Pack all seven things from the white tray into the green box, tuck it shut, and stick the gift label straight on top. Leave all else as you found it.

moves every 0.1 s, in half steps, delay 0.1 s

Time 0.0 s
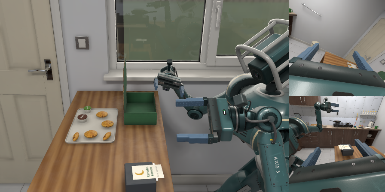C525 R529622525497507400404473501110e574680588 L521588400401508508505470595110e591651366

hold
E490501
E464503
E430505
E400507
E385508
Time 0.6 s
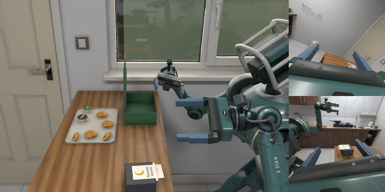C525 R529622525497507400404473501110e574680588 L521588400401508508505470595110e591651366

E390508
E414506
hold
hold
hold
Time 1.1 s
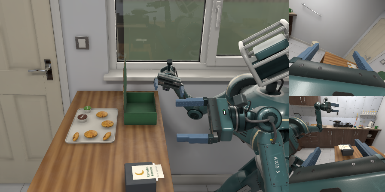C525 R529622525497507400404473501110e574680588 L521588400401508508505470595110e591651366

hold
hold
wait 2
R497506503501508496500
R494514506504518493500
R491520511505526490500
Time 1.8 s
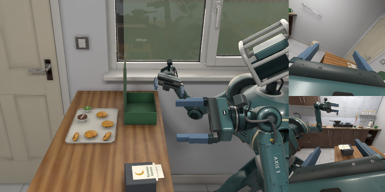C525 R528623525493507400403475505110e576681590 L521588400401508508505470595110e591651366

R487524512507530488500
R485526513506532486500
R488526514506534486500
R488526514508534485500
R488526516508532485500
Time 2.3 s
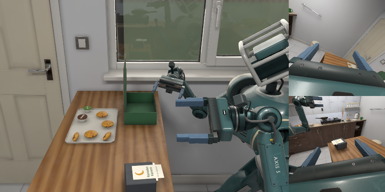C525 R525629528470514406405484528110e583682595 L521588400401508508505470595110e591651366

R488528516506532486500
R488528516506534486500
R488526516506534486500
R488526516508532485500e512496513
R490528516508532485500
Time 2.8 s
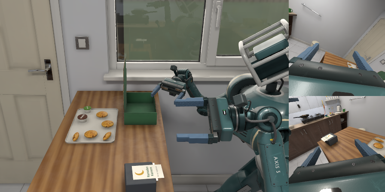C525 R522636532444526421418495557110e591681602 L521588400401508508505470595110e591651366

R491528517508532485500
R492522515505528488500
R493518512503522491500
R496510507502514493500
R499504502
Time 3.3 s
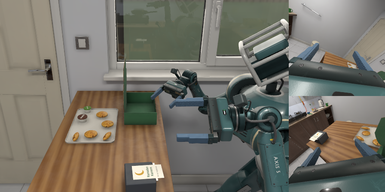C525 R520642536430536438434500575110e592680604 L521588400401508508505470595110e591651366

hold
hold
hold
Re491518476
Re481536451
Re474542437
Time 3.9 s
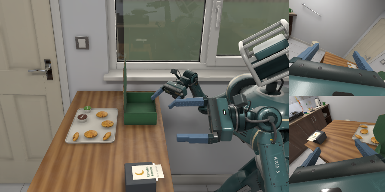C525 R520642536430537439435500576110e590684599 L521588401401508508505470595110e591651366

Re473538433
Re475534430
Re474528428
Re476524428
Re482514449
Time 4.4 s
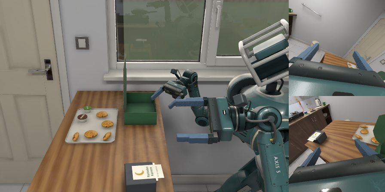C525 R520643536430537439434500575110e585691585 L521588400401508508505470595110e591651366

hold
hold
hold
B501498497
B503494490
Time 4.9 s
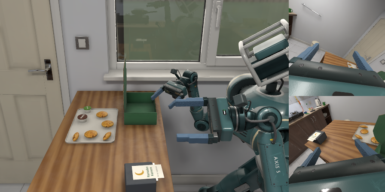C525 R520643536430537439435500576110e583693579 L521588401401508508505470595110e591651366

B507488480
B510482470
B512476462
B514471455
B516468449
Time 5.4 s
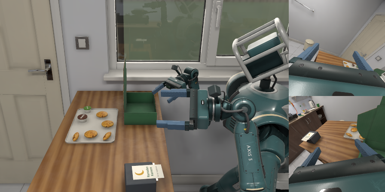C525 R521642555424537446442500582110e587693590 L508588420402508517514470594110e578651377

B518465443
B519463440
B519461438
B519461438
B518462438
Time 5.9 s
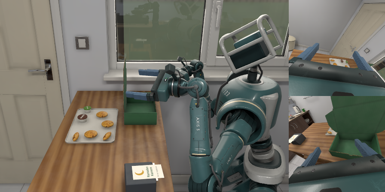C525 R529642598415537463461500592110e600693616 L489588468408508537534470589110e548651409

B518464442
B517466446
B515470453
B512475460
B510480467
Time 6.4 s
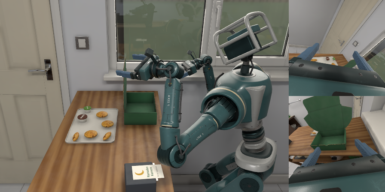C525 R546643637409537482480500598110e622693642 L480588518417508556551470580110e524651453

B508486475
B505492485
hold
hold
hold
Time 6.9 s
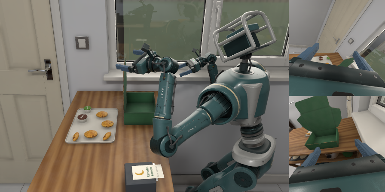C525 R551643645408537486485500599110e628693647 L479588530420508560555470578110e520651463

hold
hold
E504500
E523498
E554494
E589490
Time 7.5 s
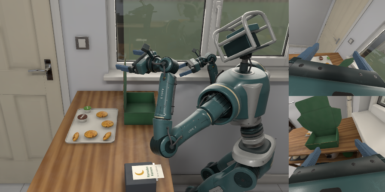C525 R551643645408537486485500599110e627693646 L479588530420508560555470578110e520651462

E614488
E623487
E612488
E583491
hold
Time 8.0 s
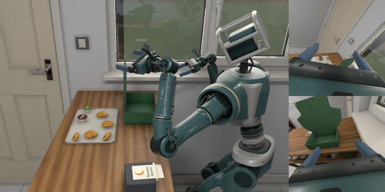C525 R551642645408537486485500599110e627693646 L479588530420508560555470578110e520651463

hold
hold
hold
hold
hold
hold
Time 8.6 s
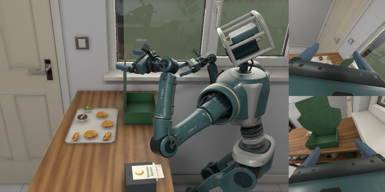C525 R551643645408537486485500599110e627693646 L479588530420508560555470578110e520651463

hold
L494496501502500500500
L484490502508498501500
L474482502514496502500
L462476503519496503500
L450468503525494505500
L440464504529492506500
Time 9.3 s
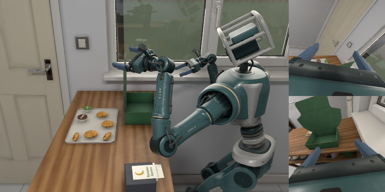C525 R551642645408537486485500599110e627693646 L473584530419500558554462575110e519651464

L432460505532492510500
L426462506532492514500e490504516
L422464509530492516500e488502518
L423466513529494520500e488500518
L424470521526496525500e485502524
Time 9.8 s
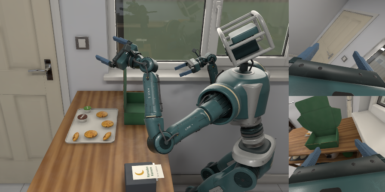C525 R551642645408537486485500599110e627693646 L454574532416477549553449567110e516651468

L430480532520498527500e484500527
L438490545512502531500e484500529
L450502562503506534500e484498529
L461516580495512533500e484496529
L473536597484520532500e484494529
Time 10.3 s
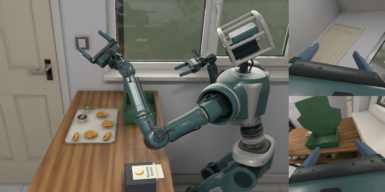C525 R551643645408537486485500599110e627693646 L438572543427451547567458561110e511650476

L485558611474526530500e485492526
L494582618463530527500e485488526
L501606621455534522500e485486526
L508630616448536515500e487490526
L512652603443536508500e487486524
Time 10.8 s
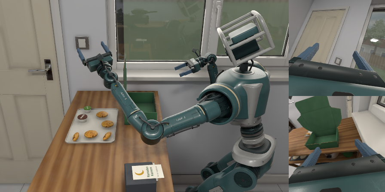C525 R551643645408537486485500599110e627693646 L435592572455455577588492547110e508648483

L514666585437534501500e489484522
L513672561435532495500e491482519
L511676537434528491500e491484519
L508666511436522489500e492486517
L507652493440516486500
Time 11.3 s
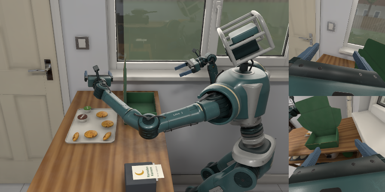C525 R551643645408537486485500599110e627693646 L438631589478500598597508522110e506645487

L505632479445512485500
L504612471452510487500
L502590467458506490500
L502568469466502491500
L501546476477502493500
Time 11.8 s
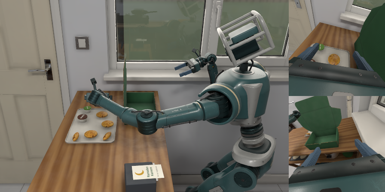C525 R551643645408537486485500599110e627693646 L439663583492546588600503508110e504642491

L500522486
L499508496496500499500
hold
hold
L500500500
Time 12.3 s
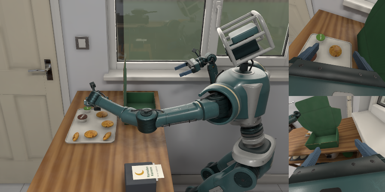C525 R551643645408537486485500599110e627693646 L439670580494556583600500507110e504641491

L500504502500500500497
L499514510498496500500
L499530522494492499497
L501550536492488499500
L500564544490486499497
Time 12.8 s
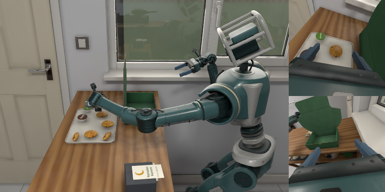C525 R551642645408537486485500599110e627693646 L439674583491558581599500511105e504642492

L499566538490488499500
L500560528494490499497
L500550516
L501538510498498500497
L499518504
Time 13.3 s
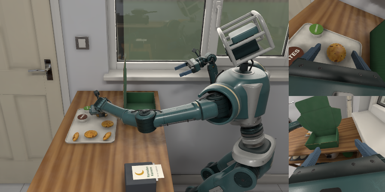C525 R551643645408537486485500599110e627693646 L439689590485563576598500519096e503646499

L500506502
hold
L500498500500500500497
hold
L500500500500500500497
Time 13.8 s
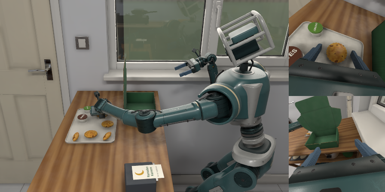C525 R551643645408537486485500599110e627693646 L439690591485563576598500519093e503647500

hold
L500500500500500500497
hold
L500500500500500500497
hold
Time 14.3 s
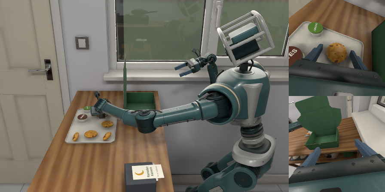C525 R551643645408537486485500599110e627693646 L439690591485563576598500519084e503647500

L500500500500500500497
hold
L500500500500500500497
hold
L500500500500500500497
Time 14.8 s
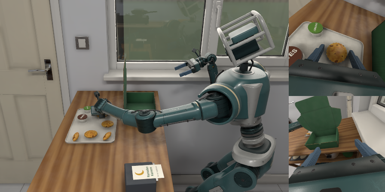C525 R551643645408537486485500599110e627693646 L439690591485563576598500519078e503647500

hold
L500500500500500500497
hold
L500500500500500500497
hold
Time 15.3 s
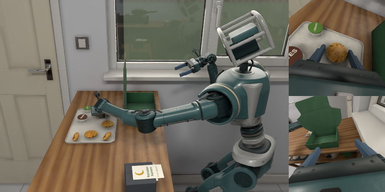C525 R551643645408537486485500599110e627693646 L439690591485563576598500519069e503647500

L500500500500500500497
hold
L500500500500500500497
hold
L500500500500500500497
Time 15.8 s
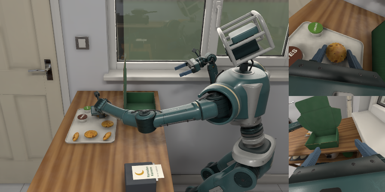C525 R551643645408537486485500599110e627693646 L439690591485563576598500519063e503647500

hold
L500498500
L500490500
L500480498500500500497
L500466498
L500456500
L502460502500500500497
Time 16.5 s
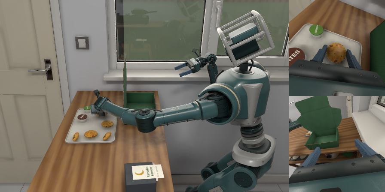C525 R551643645408537486485500599110e627693646 L439687591485563576598500519060e503645499

L502474500
L500488498
hold
L500498500502500500497
hold
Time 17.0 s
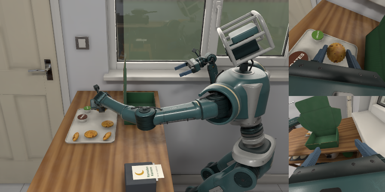C525 R551643645408537486485500599110e627693646 L439681591485563576598500519059e503643498

hold
L503488492
L507478477500500500497
L517470449498498500500
L528472425498496500500
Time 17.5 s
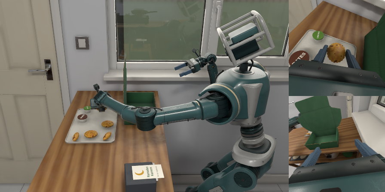C525 R551643645408537486485500599110e627693646 L440678589485563576598500519057e503642496

L536474408500494498500
L541480401500492498500
L548484398498490498497
L553488402497488496500
L557490405497486496500
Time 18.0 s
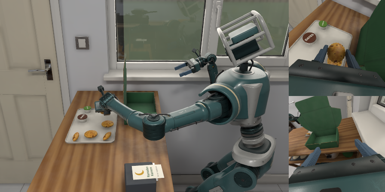C525 R551643645408537486485500599110e627693646 L449672566480564574597500526056e512637471

L564490410497484496500
L575490419495480497500
L583492432495474495500
L588494462493470493500
L585494498493466493497
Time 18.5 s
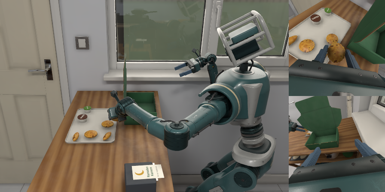C525 R551643645408537486485500599110e627693646 L467669544469567568590498543055e531632448

L572494540493466493500
L558494571493466493500
L539494591495468495500
L524494600495470497500e395518604
L515496607495474497500e398510623
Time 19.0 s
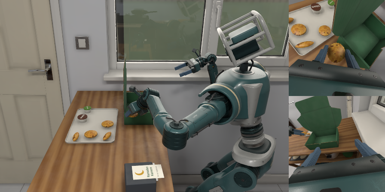C525 R551643645408537486485500599110e627693646 L485667558453572551572497569054e520634459

L505498608495476497500
L501504607495476495500
L495504608497476494500
L493508608497476496500
L488514605495476497500
